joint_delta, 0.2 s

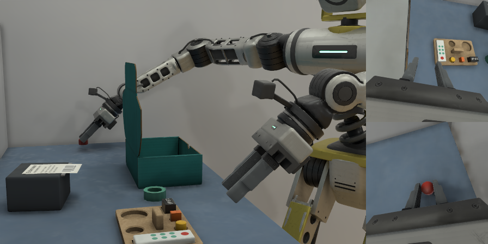R joints 61 93 -92 68 -75 17 -1, 400 -727 45, 62 -33 -71, -47 -88 0, 28. L joints 76 39 -78 78 -99 45 -4, 642 141 126, 55 -45 -70, -64 -77 0, 40. Torso joints 376. Base. Camera 1134 563 329, -67 -73 -16, -74 68 0

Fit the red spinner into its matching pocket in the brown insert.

R531501570537369603595473 B500500500
